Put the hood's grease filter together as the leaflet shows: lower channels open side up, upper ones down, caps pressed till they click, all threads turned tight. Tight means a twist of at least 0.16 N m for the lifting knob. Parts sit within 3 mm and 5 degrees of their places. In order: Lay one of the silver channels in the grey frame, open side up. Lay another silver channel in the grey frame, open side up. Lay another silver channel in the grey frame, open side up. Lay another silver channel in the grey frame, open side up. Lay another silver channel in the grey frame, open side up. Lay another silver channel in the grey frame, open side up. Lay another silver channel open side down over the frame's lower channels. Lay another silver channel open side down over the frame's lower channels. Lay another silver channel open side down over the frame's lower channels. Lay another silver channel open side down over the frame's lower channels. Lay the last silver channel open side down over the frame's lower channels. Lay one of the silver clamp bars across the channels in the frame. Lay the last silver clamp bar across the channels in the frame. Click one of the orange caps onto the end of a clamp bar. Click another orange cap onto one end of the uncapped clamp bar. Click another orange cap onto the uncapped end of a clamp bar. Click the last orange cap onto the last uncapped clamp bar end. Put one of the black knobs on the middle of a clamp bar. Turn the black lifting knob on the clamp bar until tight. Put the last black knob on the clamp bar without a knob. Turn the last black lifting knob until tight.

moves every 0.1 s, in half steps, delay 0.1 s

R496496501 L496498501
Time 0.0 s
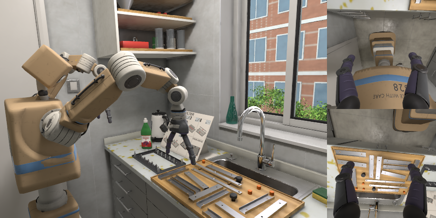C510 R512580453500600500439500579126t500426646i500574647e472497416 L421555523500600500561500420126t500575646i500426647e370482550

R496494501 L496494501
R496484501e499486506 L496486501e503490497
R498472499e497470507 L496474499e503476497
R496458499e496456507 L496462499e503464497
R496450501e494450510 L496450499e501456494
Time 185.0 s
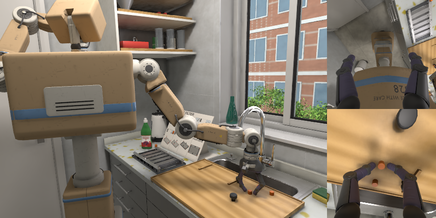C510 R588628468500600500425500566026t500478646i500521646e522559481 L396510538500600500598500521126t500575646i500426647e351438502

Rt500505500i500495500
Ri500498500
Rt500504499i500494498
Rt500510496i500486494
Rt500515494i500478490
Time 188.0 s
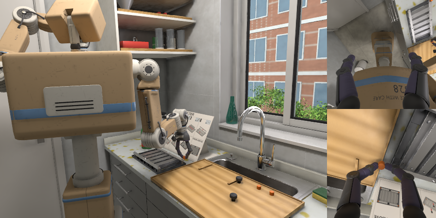C510 R522617544508600499426506567012t500485645i500514645e486571485 L396510538500600500598500521126t500575646i500426647e351438502

R410498562505498503500
R407498561
R406496563
R407498561502500501500
R407498559503500503500
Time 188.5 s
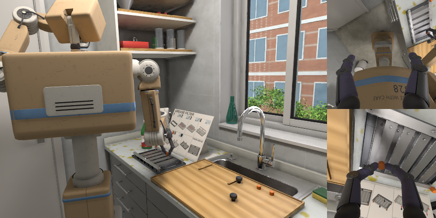C510 R498617561507600501425504566012t500485645i500514645e487571493 L396510538500600500598500521126t500575646i500426647e351438502

R405498559
R405496559501500504500
R407496557
R406496555501500504500
R406496553499500504500
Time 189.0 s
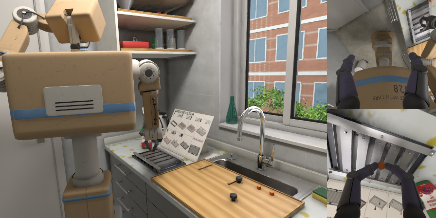C510 R475617577505600502425503566012t500485645i500514645e483568509 L396510538500600500598500521126t500575646i500426647e351438502

R404496554499500504500
R413498549499500504500
R423500541
R441504530501498506500
R461506519
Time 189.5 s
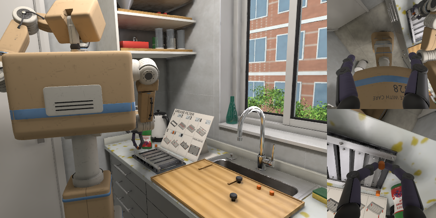C510 R452617590503600500425502566012t500485645i500514645e472561525 L396510538500600500598500521126t500575646i500426647e351438502

R481504507501500504500
hold
hold
hold
Rt500514494i500481492
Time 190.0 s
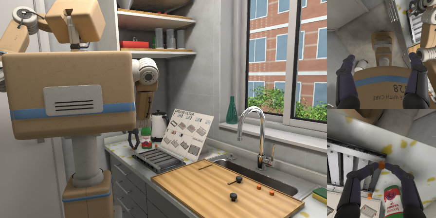C510 R447619593500600500425500566012t500485645i500514645e469558528 L396510538500600500598500521126t500575646i500426647e351438502

hold
R501496498
hold
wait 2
R500498498
R500502498
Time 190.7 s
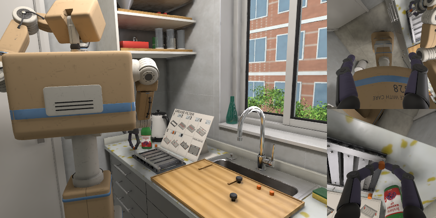C510 R447619593500600500425500566012t500486645i500514646e469558528 L396510538500600500598500521126t500575646i500426647e351438502

R500506498
R499510496
R499510496
R499508496
R500508498
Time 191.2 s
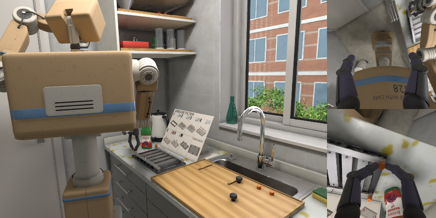C510 R447621593500600500425500566012t500486645i500514646e469558528 L396510538500600500598500521126t500575646i500426647e351438502

R500508498
R500508498
R499508496
hold
hold
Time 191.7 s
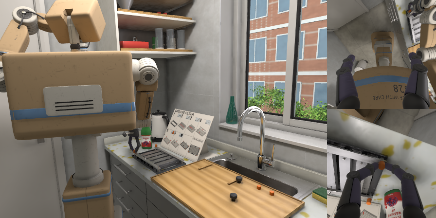C510 R447624593500600500425500566012t500486645i500514646e469558528 L396510538500600500598500521126t500575646i500426647e351438502

R500496498
hold
R500498498
hold
hold
hold
